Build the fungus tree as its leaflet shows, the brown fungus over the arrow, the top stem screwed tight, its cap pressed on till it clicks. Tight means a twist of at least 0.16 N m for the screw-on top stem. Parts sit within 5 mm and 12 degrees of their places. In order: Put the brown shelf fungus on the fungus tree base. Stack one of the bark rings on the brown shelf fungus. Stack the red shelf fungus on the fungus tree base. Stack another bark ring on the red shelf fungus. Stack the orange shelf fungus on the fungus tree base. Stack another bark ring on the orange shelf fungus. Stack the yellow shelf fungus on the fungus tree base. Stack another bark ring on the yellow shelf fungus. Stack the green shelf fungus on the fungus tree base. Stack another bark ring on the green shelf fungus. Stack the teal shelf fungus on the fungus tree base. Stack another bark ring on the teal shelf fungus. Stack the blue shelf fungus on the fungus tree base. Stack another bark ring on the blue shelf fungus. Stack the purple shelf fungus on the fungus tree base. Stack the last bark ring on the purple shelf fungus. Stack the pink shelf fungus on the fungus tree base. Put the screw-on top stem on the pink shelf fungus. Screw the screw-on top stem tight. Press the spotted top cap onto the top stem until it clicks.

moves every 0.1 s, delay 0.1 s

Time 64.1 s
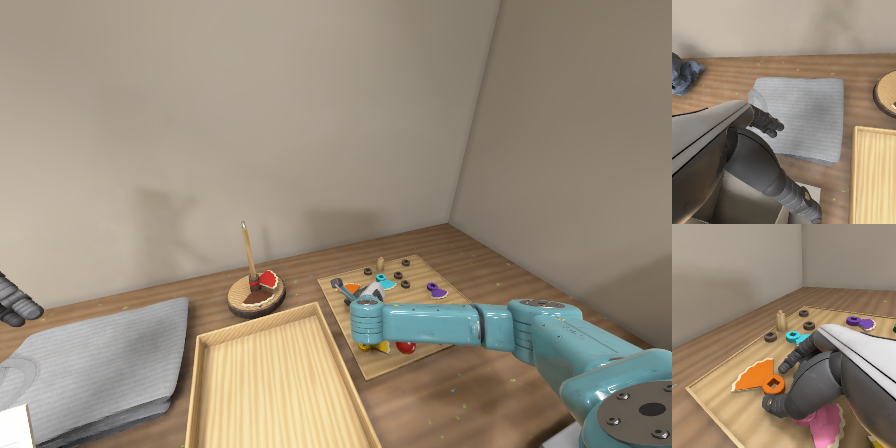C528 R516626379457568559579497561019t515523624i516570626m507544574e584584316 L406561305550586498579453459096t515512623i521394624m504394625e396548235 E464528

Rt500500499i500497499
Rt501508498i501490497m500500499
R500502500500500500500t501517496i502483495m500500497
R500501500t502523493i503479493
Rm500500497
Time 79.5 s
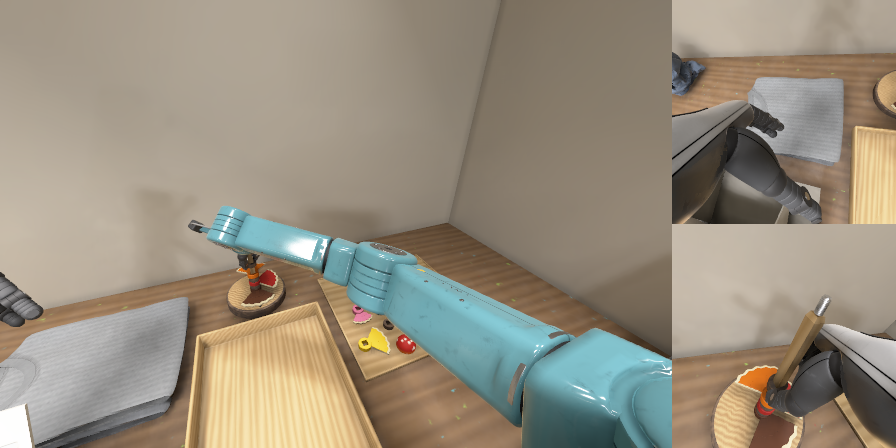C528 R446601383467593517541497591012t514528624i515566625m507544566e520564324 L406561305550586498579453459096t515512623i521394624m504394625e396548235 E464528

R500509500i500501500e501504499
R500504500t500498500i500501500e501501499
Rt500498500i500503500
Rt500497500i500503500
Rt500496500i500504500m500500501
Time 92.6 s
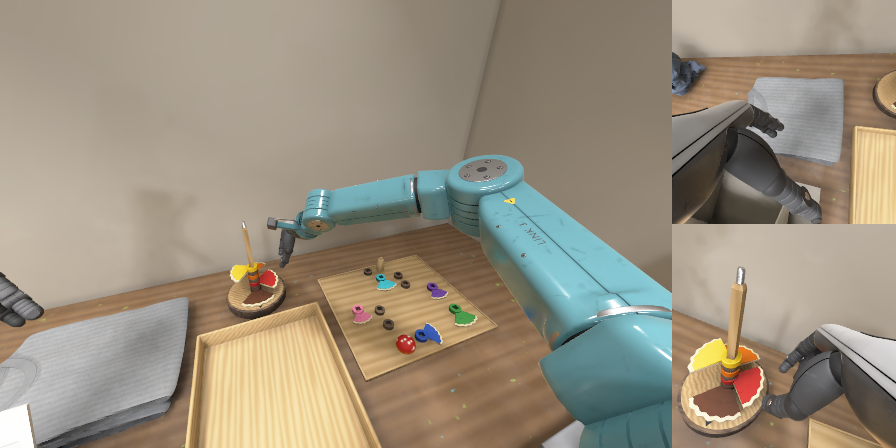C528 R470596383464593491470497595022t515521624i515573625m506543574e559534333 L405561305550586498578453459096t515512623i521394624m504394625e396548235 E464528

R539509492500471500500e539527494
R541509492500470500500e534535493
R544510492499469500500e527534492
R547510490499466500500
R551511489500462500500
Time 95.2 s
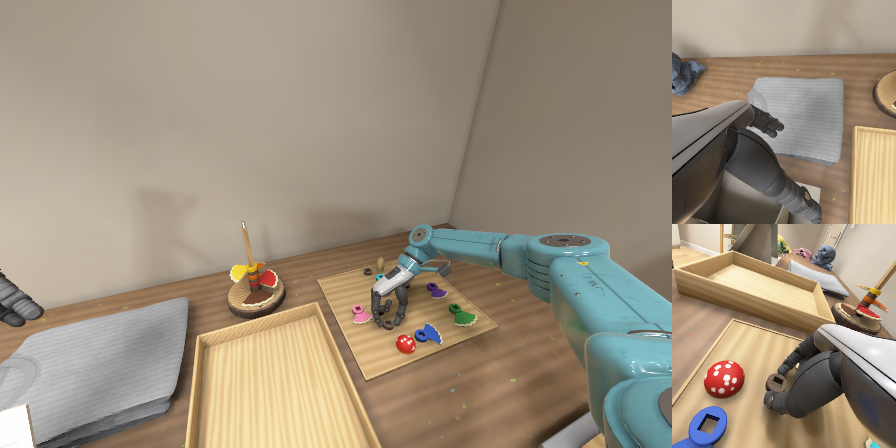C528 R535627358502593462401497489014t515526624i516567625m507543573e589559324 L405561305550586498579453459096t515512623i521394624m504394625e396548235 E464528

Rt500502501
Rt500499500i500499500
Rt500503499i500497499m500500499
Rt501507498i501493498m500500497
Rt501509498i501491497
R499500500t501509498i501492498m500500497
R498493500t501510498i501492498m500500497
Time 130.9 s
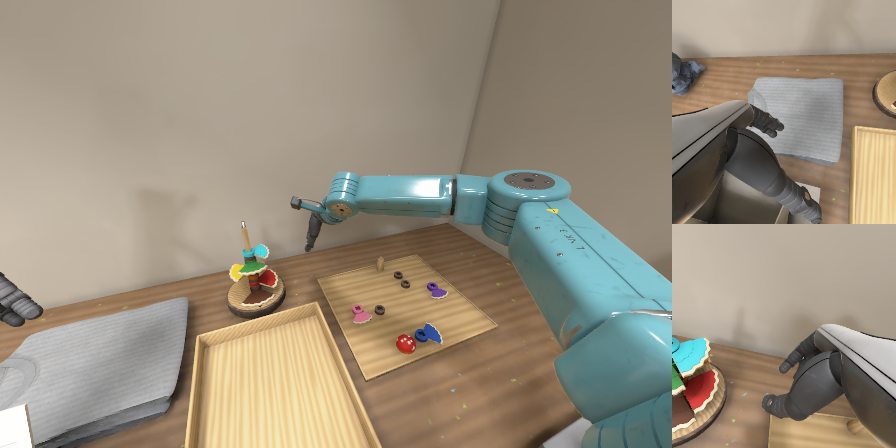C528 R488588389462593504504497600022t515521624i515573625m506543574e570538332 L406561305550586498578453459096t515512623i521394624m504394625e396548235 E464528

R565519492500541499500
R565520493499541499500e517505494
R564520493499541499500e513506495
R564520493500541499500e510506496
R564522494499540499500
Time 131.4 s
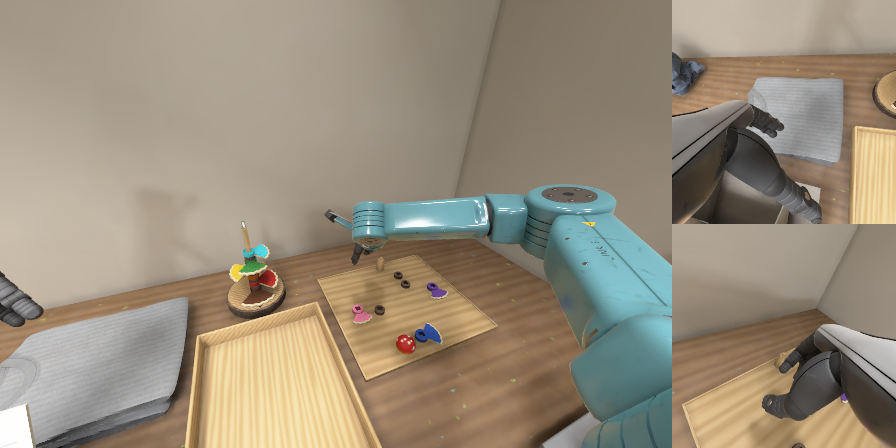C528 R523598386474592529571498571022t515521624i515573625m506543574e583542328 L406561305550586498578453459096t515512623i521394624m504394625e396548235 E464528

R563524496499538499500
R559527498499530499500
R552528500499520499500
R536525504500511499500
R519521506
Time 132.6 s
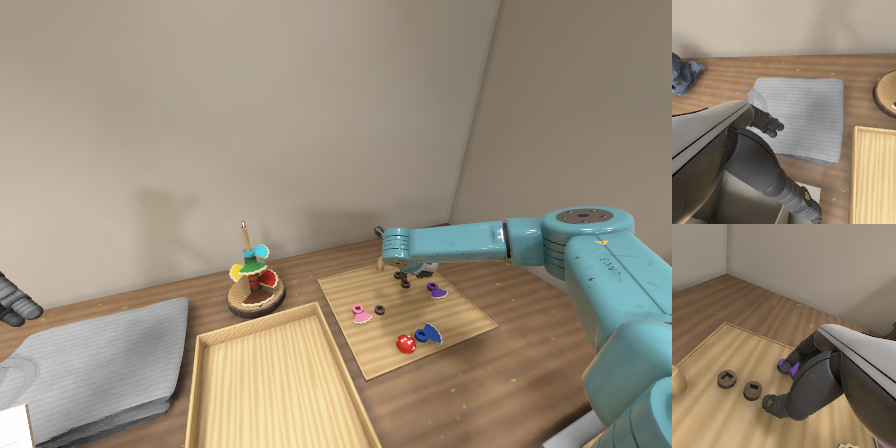C528 R557616387493592538597497524022t515521624i515573625m506543574e591548324 L406561305550586498579453459096t515512623i521394624m504394625e396548235 E464528

R497517512499500500500e485502508
R496522515
R496520514t500502500i500498500
R498517509t500508500i500492500
R499512505t500501500i500499500
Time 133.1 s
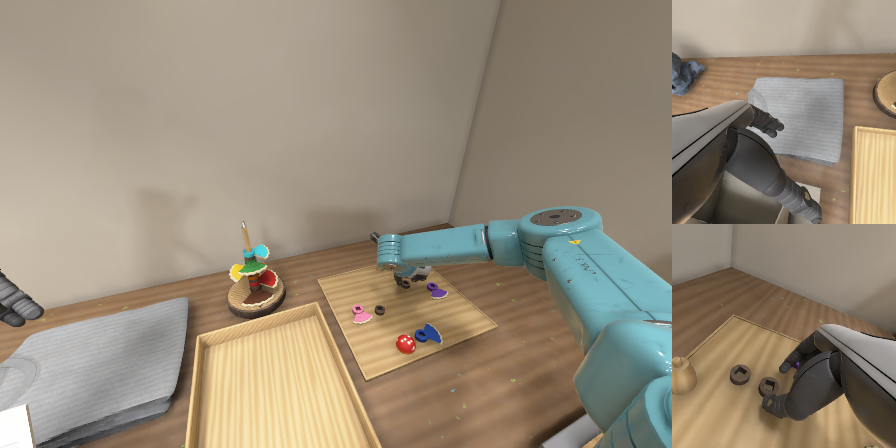C528 R555624392494593537597497524021t515522624i515572625m506543574e585550328 L406561305550586498579453459096t515512623i521394624m504394625e396548235 E464528

R499506502t501505499i501495499m500500499
Rt500502500i500497500m500500501
hold
R501501501t500497501i500502501
Rt500501500i500498499m500500499
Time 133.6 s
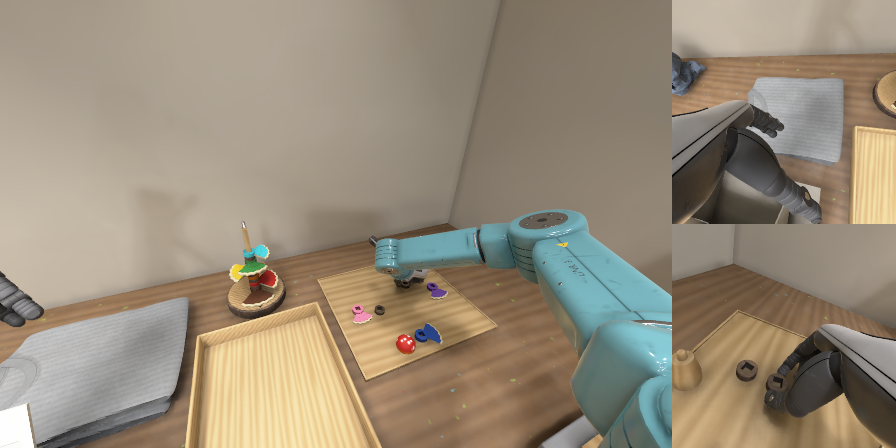C528 R555627394493593537597498524013t515527624i515567625m506543574e583552328 L406561305550586498579453459096t515512623i521394624m504394625e396548235 E464528

Rt501505499i501494498m500500497
Rt501511498i501489498
Ri501491498m500500497
R500500500m500500497
R499494500t501511498i501491498m500500497
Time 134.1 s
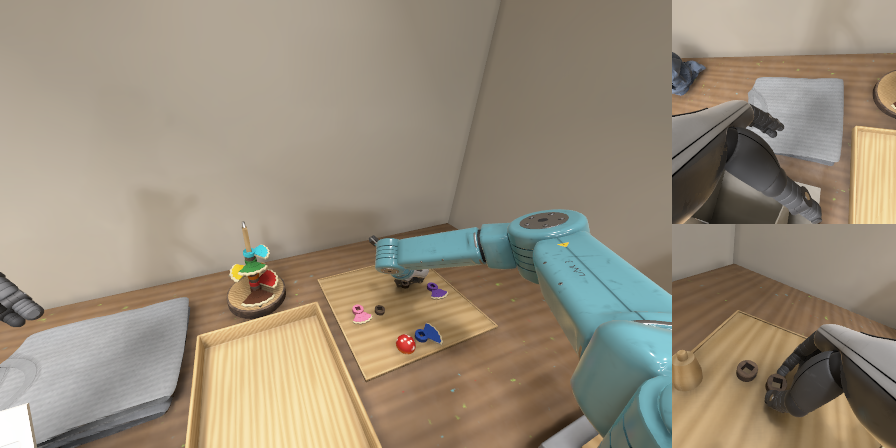C528 R555627394493593537597498524011t515527624i515564625m506543571e583552328 L406561305550586498579453459096t515512623i521394624m504394625e396548235 E464528

R496485500m500500497
R484476499500499500500t501507499i501494499m500500497
R472472498500497500500t501504499i501496499m500500497
R457473497500489500500m500501498
R446477495500482500500i500496499m500501500e482489507
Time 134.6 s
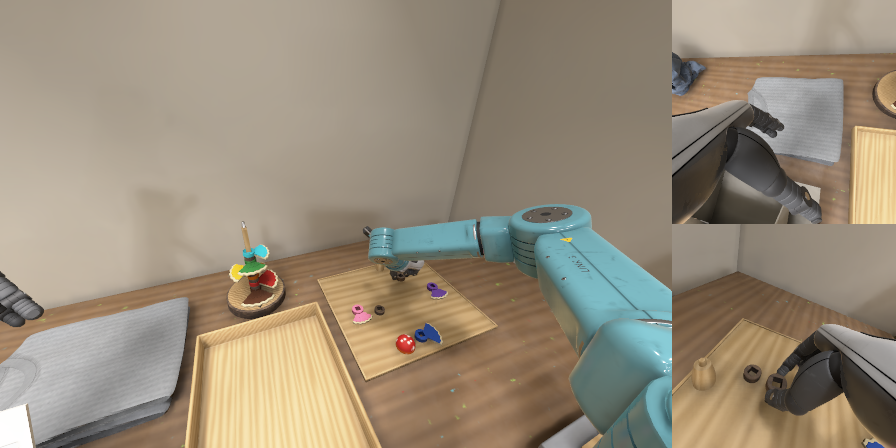C528 R548618393492593537597498526011t515528624i516565625m507543566e582549329 L405561305550586498579453459096t515512623i521394624m504394625e396548235 E464528

R440480495500476500500e483489506
R439480495500472500500e485490505
R442475496500470500500e487490504
R445467496500470500500e491486502
R451458497500470501500t500505499i501495499e496482500
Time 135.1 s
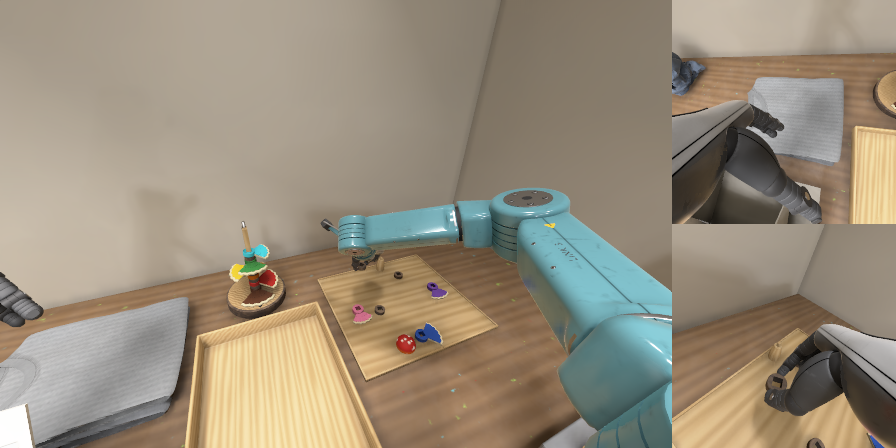C528 R518606390478593530576497564012t515528624i515566625m507544566e573544332 L406561305550586498579453459096t515512623i521394624m504394625e396548235 E464528

R456453497500470501500t500504499m500500501
R461448498500470501500t500505499
R463447499500470500500t500504499
R461449499500471500500t500505499
R455454498500471500500t500504499m500500499e482484501
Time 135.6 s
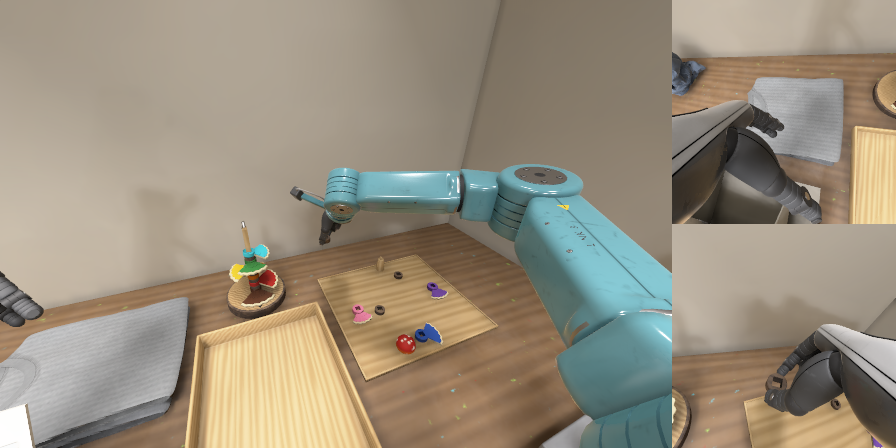C528 R494581388465593514532497595012t515528624i516566625m507544567e571535331 L406561305550586498579453459096t515512623i521394624m504394625e396548235 E464528

R448462497500470501500e471485503
R443470496500472501500t500505499e462489503
R443481496500478500500t500506499i500494499e456495502
R445489496500485500500t501507498i501493498m500500499e453496499
R457496497500492500500t501508498i501492498m500500498
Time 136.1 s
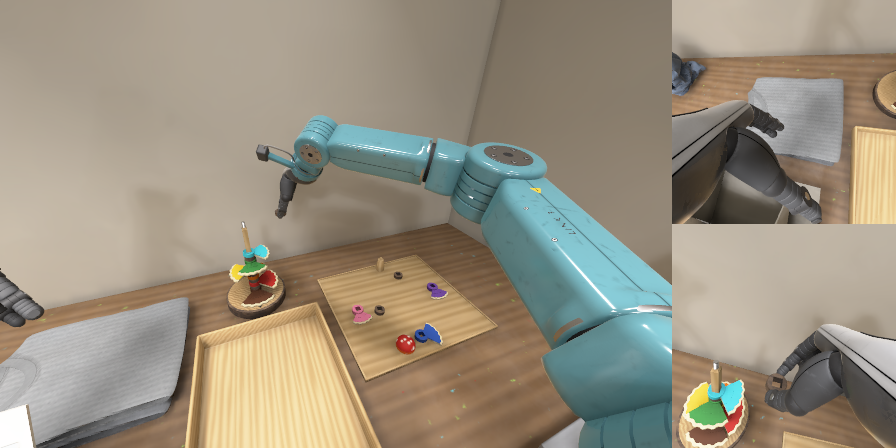C528 R467562386463593495483498599012t515528624i515565625m507544566e555529332 L405561305550586498579454459096t515512623i521394624m504394625e396548235 E464528

R472498498t501509498i501491498m500501498
R487500499501500501500t501508498i501493498m500501498
Rt500505499i500496499m500500499
Rt500504499m500499501
R501500500m500499502
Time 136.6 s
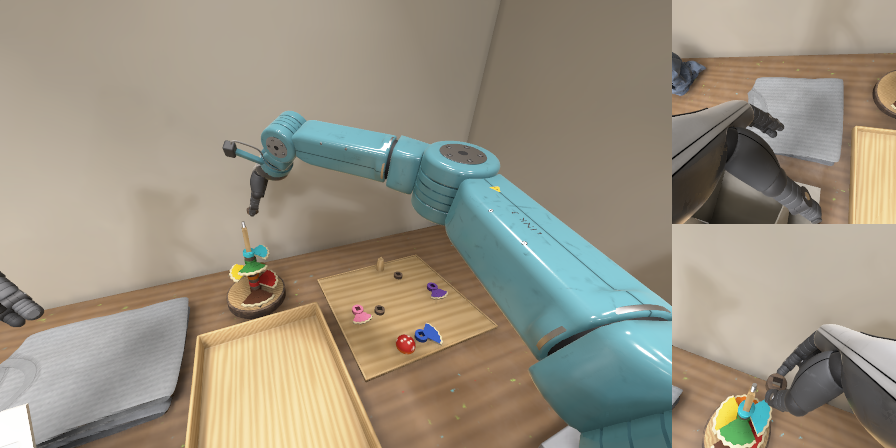C528 R453561385463593493476497597012t515528624i515565625m507545563e542528332 L405561305550586498579453459096t515512623i521394624m504394625e396548235 E464528

R499500499m500500503
R492501498500503500500
R485503496500505500500
R484507496500506500500
R487511497500506500500
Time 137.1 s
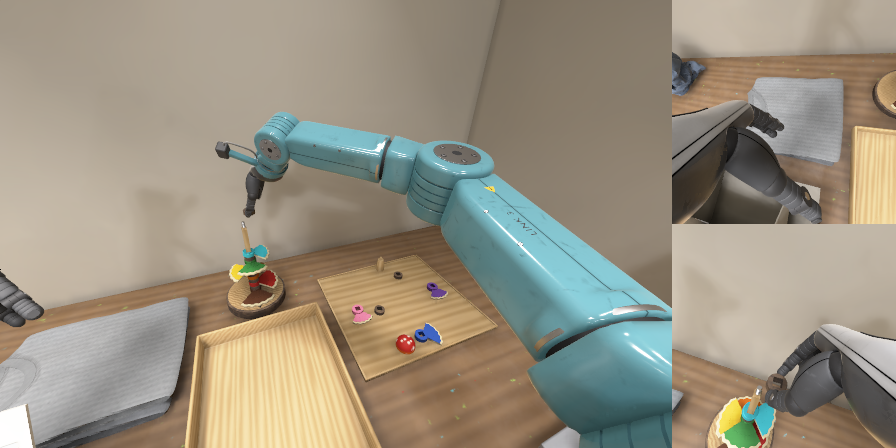C528 R450562384463593495480497598012t515528624i515566625m507544566e539528331 L405561305550586498579453459096t515512623i521394624m504394625e396548235 E464528

R493513498
R497513499
R500513500
R500513500
R500512500
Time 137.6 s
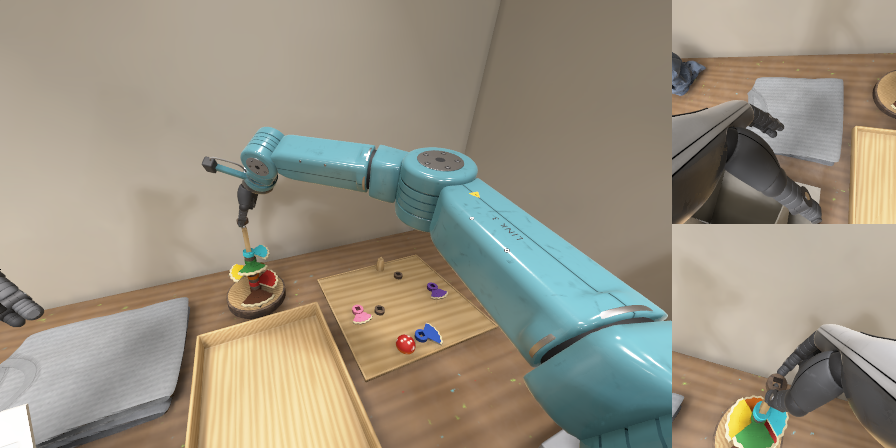C528 R447568383462593497485498599012t515528624i515566625m507544566e536530331 L405561305550586498579453459096t515512623i521394624m504394625e396548235 E464528

R500514500
R500520500
R500527500e501509502
R500530500
R500529500t500503499i500497499
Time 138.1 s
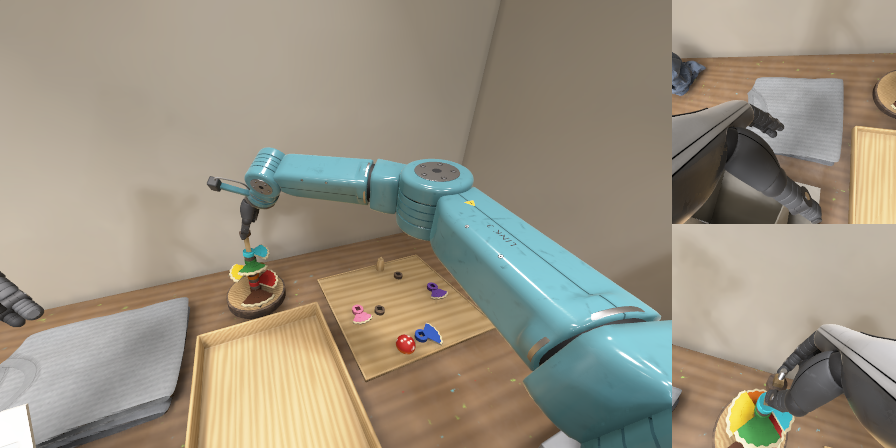C528 R447577383463593497485497599012t515528624i515566625m507544566e536534332 L405561305550586498579453459096t515512623i521394624m504394625e396548235 E464528

R501522500t500501500i500499500
R501515500t500499500i500501500
R500507500t500499500i500501500
Rt500498500i500502500
Rt500497500i500502500
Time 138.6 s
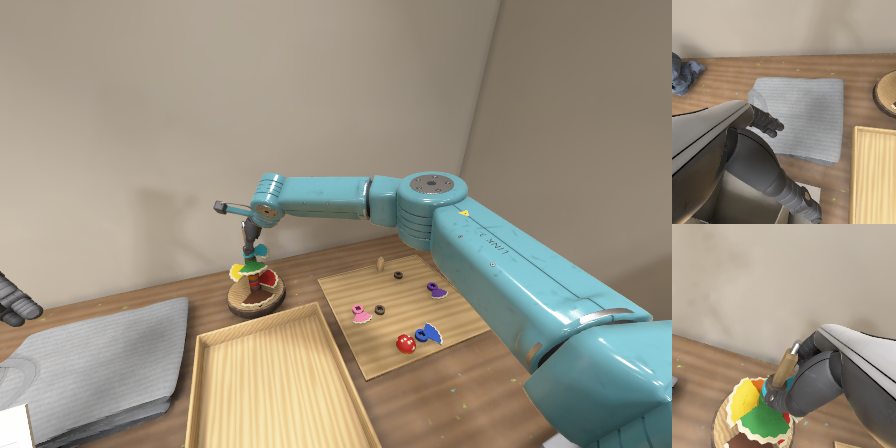C528 R447587383462593497485497599014t514527624i515567625m507544566e537539332 L406561305550586498579453459096t515512623i521394624m504394625e396548235 E464528

Rt500495500i500505500m500500501
Rm500499503
Rt501497500m500499505
R501499500t501498500i500502500m500500505
R507495500m499500504
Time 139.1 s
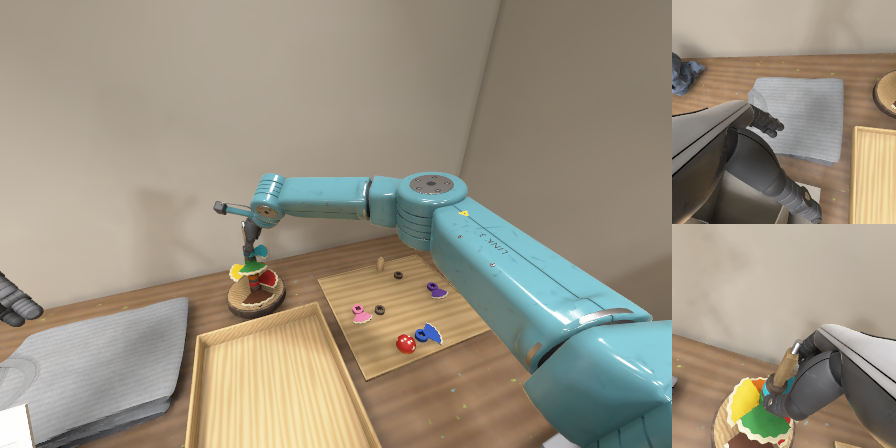C528 R447588383462593497485497599021t514522624i515572625m507544569e537539332 L406561305550586498579453459096t515512623i521394624m504394625e396548235 E464528

R516489501
R528486499t500499500m500500502
R539487495500500499500e540489503
R549494489501499493500m500500501e546488500
R555501483502499487500e543490498
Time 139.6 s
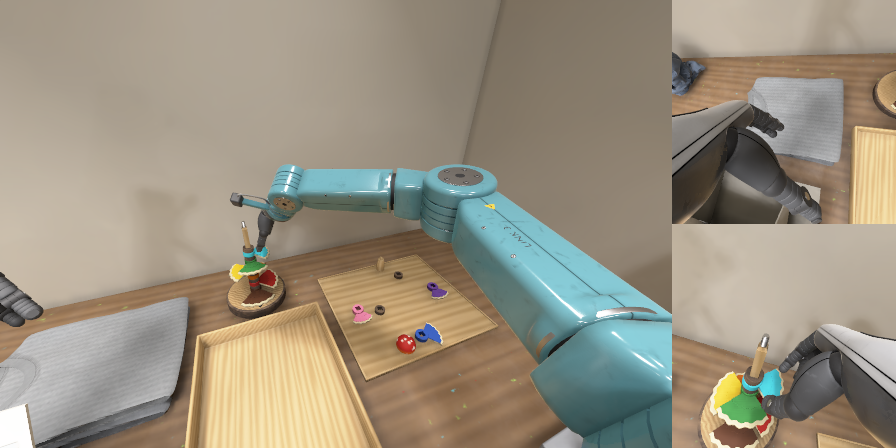C528 R458583382463593497485497599023t515520624i515574625m506544574e549536334 L406561305550586498578453459096t515512623i521394624m504394625e396548235 E464528

R556508477502498481500e538492496
R555513474503498477500e529490495
R553516472504498475500
R552517470504498474500
R551519469504498474500
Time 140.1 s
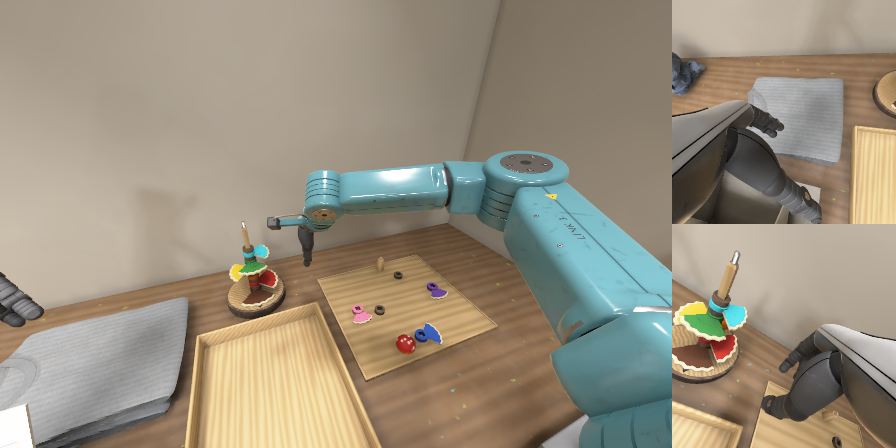C528 R488587371494600502481496598023t515520624i515574625m506543574e567531332 L406561305550586498578453459096t515512623i521394624m504394625e396548235 E464528

R551521469505498474500e511497497
R551523470505498474500
R550524471505498474500
R550527472505498474500
R550529474505498476500
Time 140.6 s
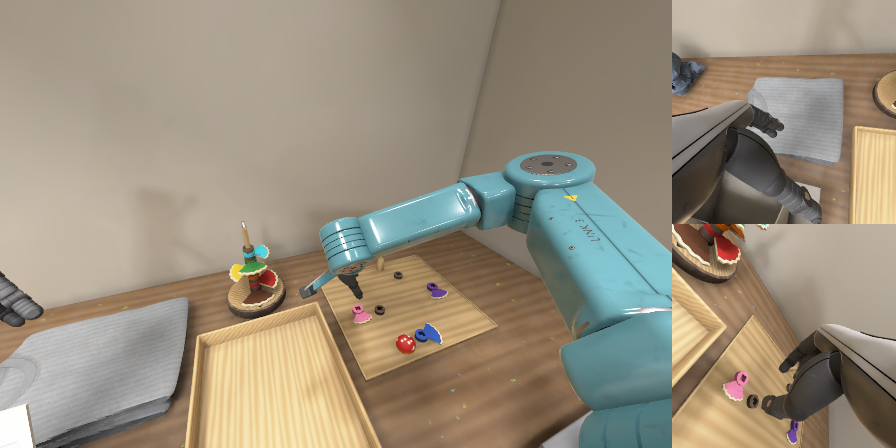C528 R516598355538592512476497597023t515520624i515574625m506543574e574532330 L406561305550586498578453459096t515512623i521394624m504394625e396548235 E464528

R547532478504499482500e504512501
R542533484503500488500e509514500
R530528491e511518498
R518520497500500497500e512519497
R508510500
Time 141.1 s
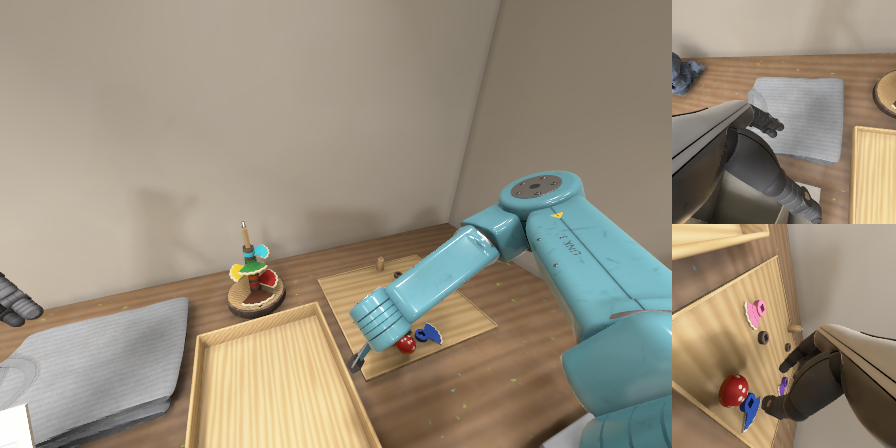C528 R539613346561577519473497596023t515520624i515574625m506543574e578539330 L406561305550586498579453459096t515512623i521394624m504394625e396548235 E464528

R503504500
hold
hold
R505505501e508506498
R511511503e516512495
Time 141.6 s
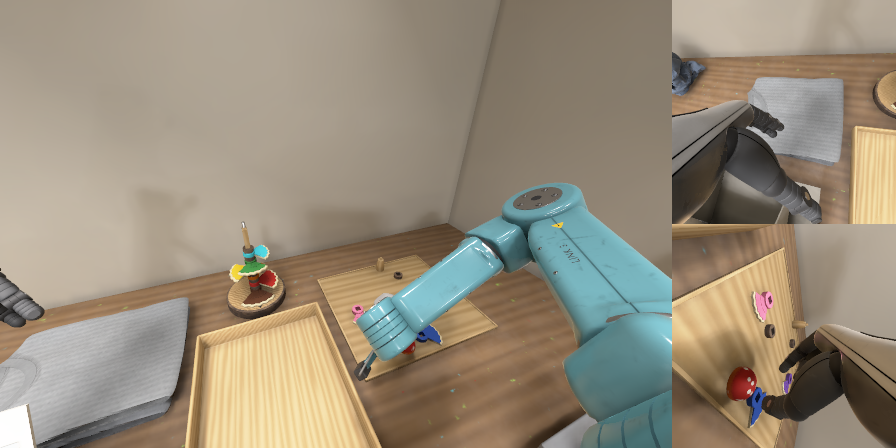C528 R541616346562576519473498596023t515520624i515574625m506543574e579543330 L405561305550586498579453459096t515512623i521394624m504394625e396548235 E464528

R518517505e524519490
R521520506500499500500e525517488
R519518505e521515488
R514515504t500502500i500497500e515511491
R509511503t500508500i500491500e510507494
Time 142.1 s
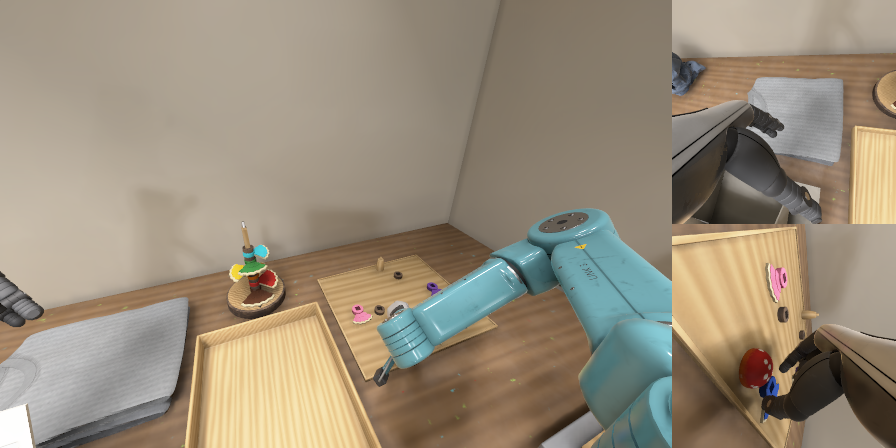C528 R550625348562576519473498596023t515520624i515574625m506543574e589550325 L405561305550586498579453459096t515512623i521394624m504394625e396548235 E464528

R506507502t500502500i500498500
R503503501t501509499i501491498m500500498
Rt500502500i500495500m500501500
Rt500500501i500501500
Rt501506499i501494499m500500499
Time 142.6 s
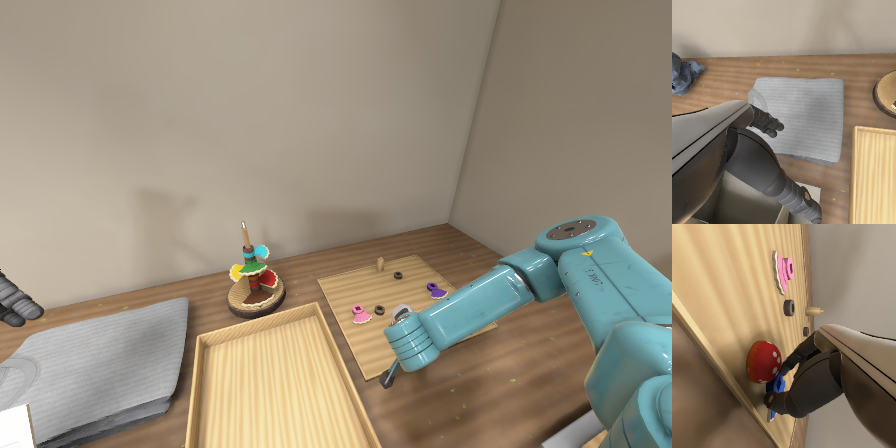C528 R552627349561577519472498596015t515525624i515567626m506544573e592552323 L405561305550586498579453459096t515512623i521394624m504394625e396548235 E464528

Rt501515496i502485495m500500497
Rt502521493i503479493
R500501500t502514496i502487496m500500497
Rt501507498i501493498m500500497
Rm500500497
Rm500500497
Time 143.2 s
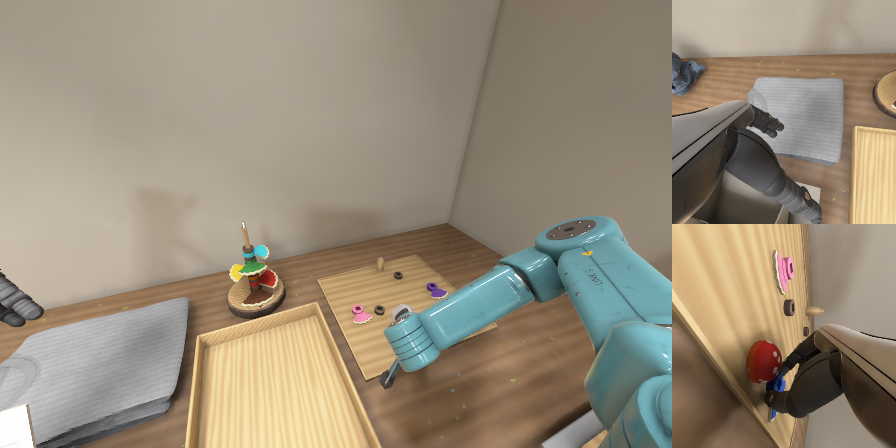C528 R552627349561577519472498596014t515526624i516566625m506544569e592552323 L405561305550586498579453459096t515512623i521394624m504394625e396548235 E464528

R500499500m500500497
R498492500m500500497
R494483502m500500497
R483475506500499501500
R470471511500496500500m500501498
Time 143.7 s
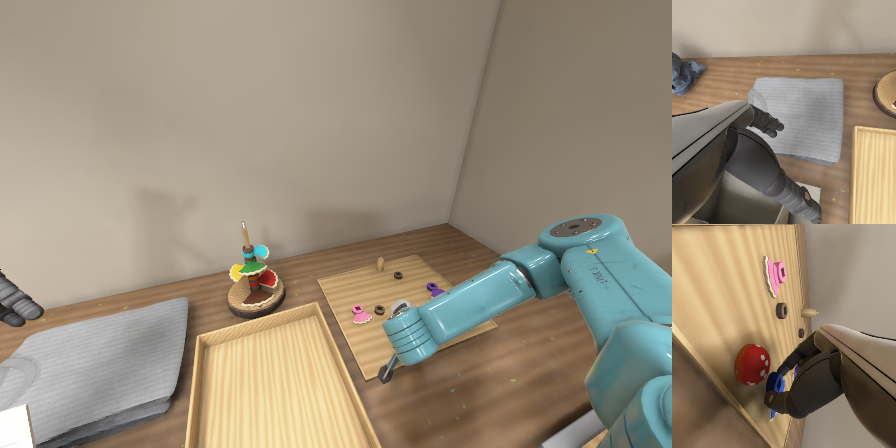C528 R551623350561577519472498596014t515526624i516566625m506544564e593551323 L405561305550586498579453459096t515512623i521394624m504394625e396548235 E464528

R455473516500488500500e475487514
R445478519500480500500
R441481519501473500500
R441480519501469500500t502510498i501491498
R443474519500468500500t502512497i501488497
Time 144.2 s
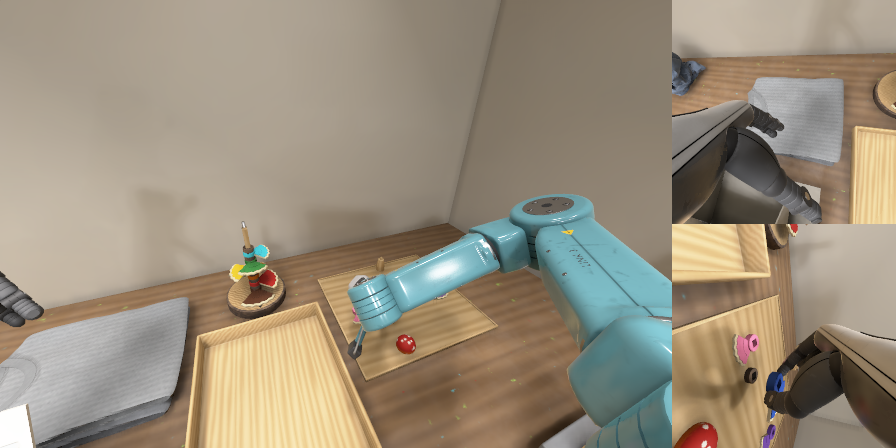C528 R524610359552576538443498582014t515526624i516566625m506545563e582546329 L406561305550586498579453459096t515512623i521394624m504394625e396548235 E464528

R446467519500468501500t502515496i502486496e495482501
R452459517500467501500t501517495i502484495
R457453515500467501500t502519494i503482494
R463448514500467500500t502519494
R465446514500467500500t502521494i503480493
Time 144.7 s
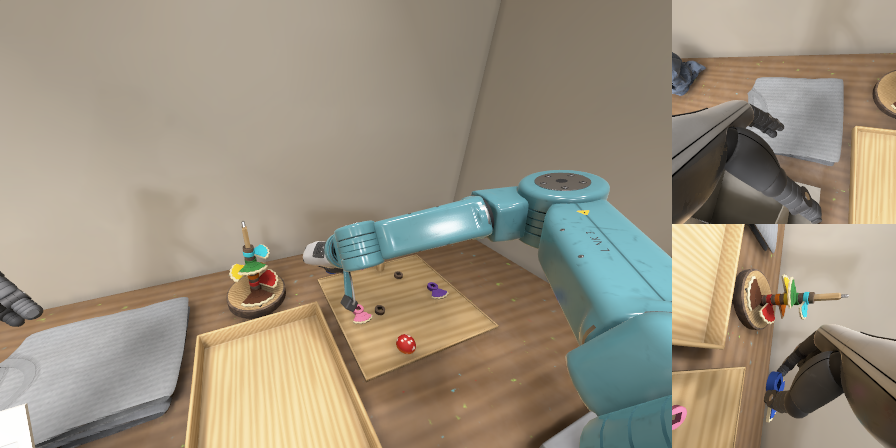C528 R497590368523577560407498537013t516527624i516566625m506545563e580537329 L406561305550586498579453459096t515512623i521394624m504394625e396548235 E464528

R462448515500467501500i502479493e494476498 Le500500499
R457453517499468501500e481475501
R454463519500470501500e468483506
R452472521501472501500e460499511
R449481521501476501500e449512513
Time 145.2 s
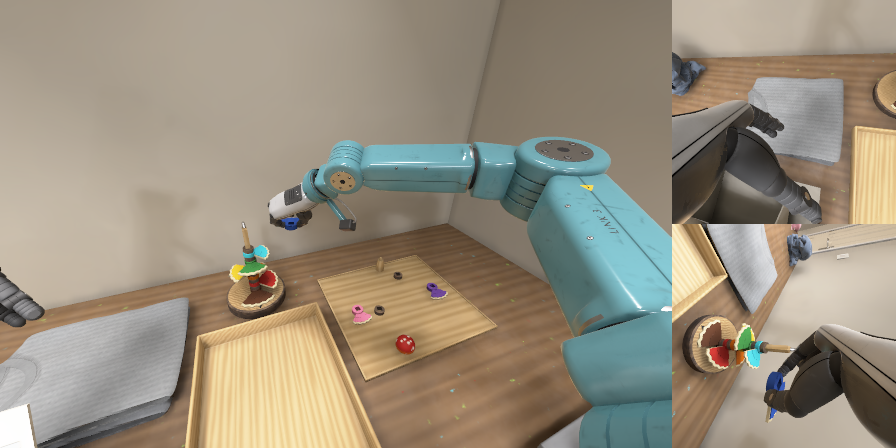C528 R474566378487577563402498482013t516527624i515565625m506545563e573526329 L405561305550586498579454459096t515512623i521394624m504394625e396548235 E464528

R447487520500481501500e442517510
R455493516500488500500e444512505
R468497511e458504500
R483499507
Rt501520494i503480493
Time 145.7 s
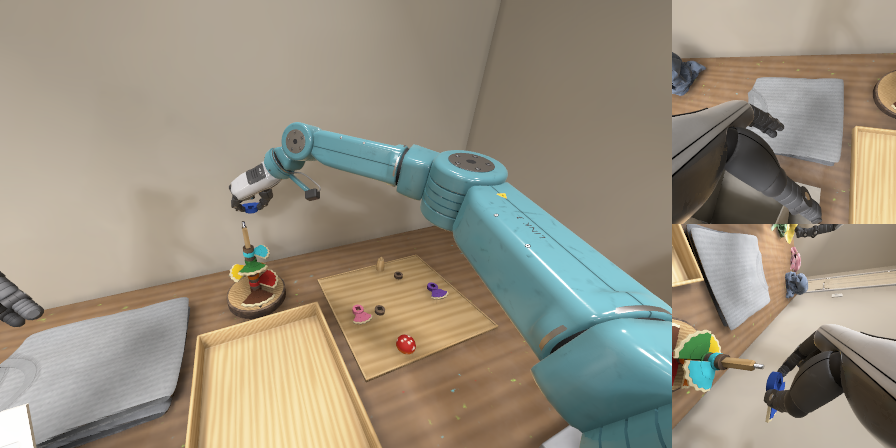C528 R451561385472577557409498459013t516527624i515565625m506545563e546531333 L406561305550586498579453459096t515512623i521394624m504394625e396548235 E464528

Rt500513497i502486496
R501500500t500508498i502491498
R500500500
R496501497
R490503491
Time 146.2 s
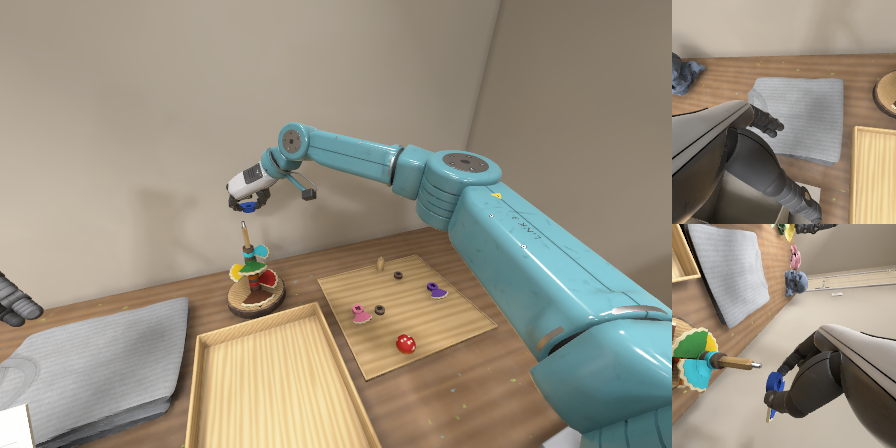C528 R450561386472577558409498459014t515527624i516566625m506545563e544531332 L406561305550586498579453459096t515512623i521394624m504394625e396548235 E464528

R489507490500501501500
R492511492
R497513497
R499513499
R500513500
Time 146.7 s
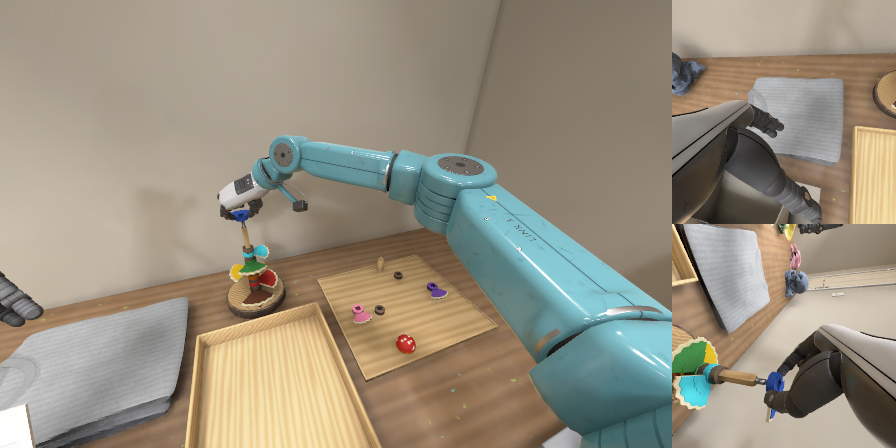C528 R446566382472576558408497460014t515527624i516566625m506545563e544532333 L406561305550586498579453459096t515512623i521394624m504394625e396548235 E464528

R500512500
R500512500
R500512500
R500515500
R500519500
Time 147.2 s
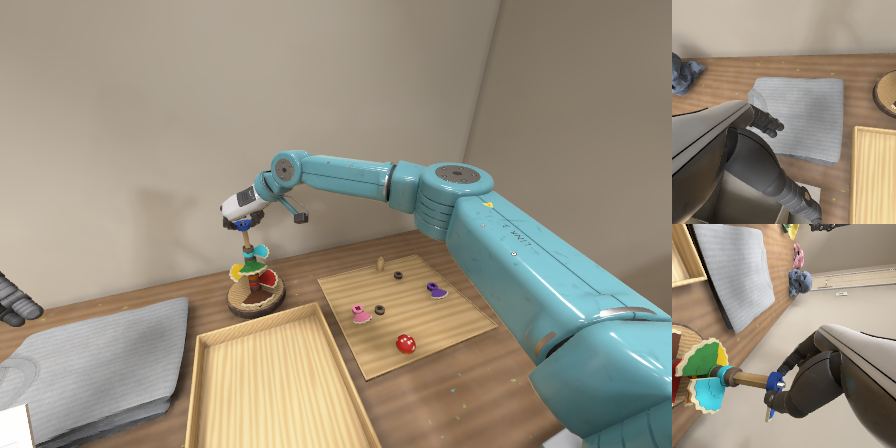C528 R446572382472577558408497460014t515526624i516566625m506545563e544536333 L406561305550586498579453459096t515512623i521394624m504394625e396548235 E464528

R500524500e500507501
R499526500t501508498i501492498
R499521500t500504499i500496499
R500516500t499500500i500501500
R500508501t500499500
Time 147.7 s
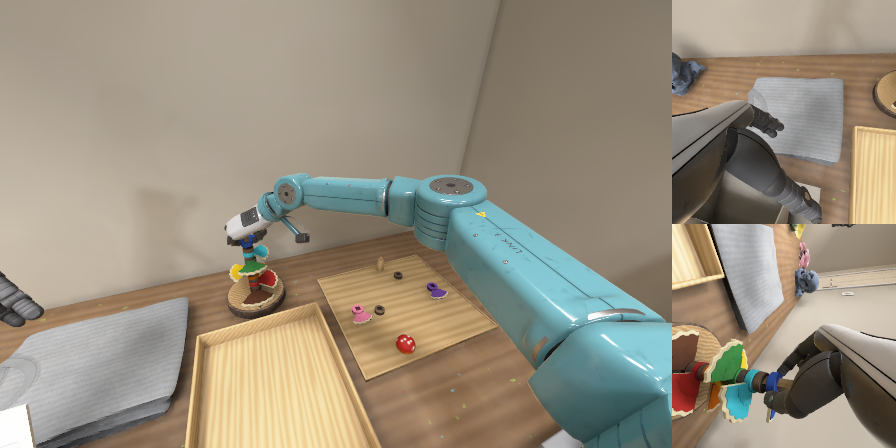C528 R446584382472577558408497460015t515526624i516566625m506545563e544540334 L405561305550586498579453459096t515512623i521394624m504394625e396548235 E464528

R500503500t500499500i500502500
Rt500498500i500502500
Rt500496500i500504500
Rt500495500i500505500m500499505
Rt500497500m500499506
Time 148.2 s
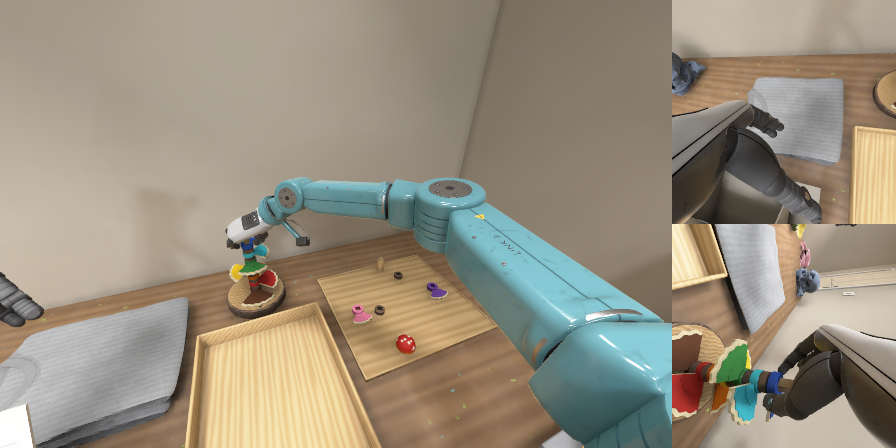C528 R446585382472576558408497460021t515522624i516570625m506545563e544541334 L405561305550586498579453459096t515512623i521394624m504394625e396548235 E464528

Rt500500501i499501500m500500506
R502496496t500501500m500500506
R506490489t500501500m500499505
R514484481m500500502
R524482474500501499500m500500502
